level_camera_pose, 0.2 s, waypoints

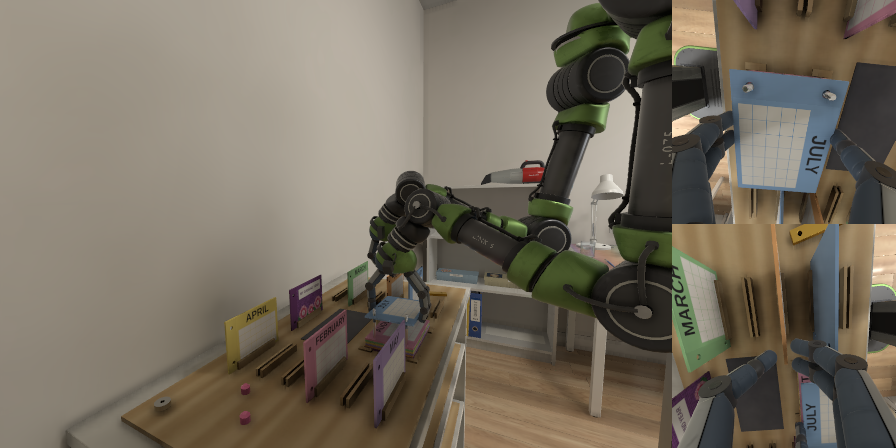R 138 227 833, 7 99 12, 88 0 -48, 15, tips 0 -16 146, 12 16 146, -12 15 146. L 128 272 663, 1 100 0, -88 1 47, 99, tips 0 58 146, 12 -58 147, -12 -59 147. Base. Camera 357, 0 11 99, 100 3 0
R534557458507599512588500452015t500500500i500500500m500500500 L532568416501600500412501547099t500500500i500500500m500500500 B500500500

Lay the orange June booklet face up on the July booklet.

R535564458506599512588500452008t500504500i500496500m500496500 L532576416501600500412501547085t500482501i500515501m500516501
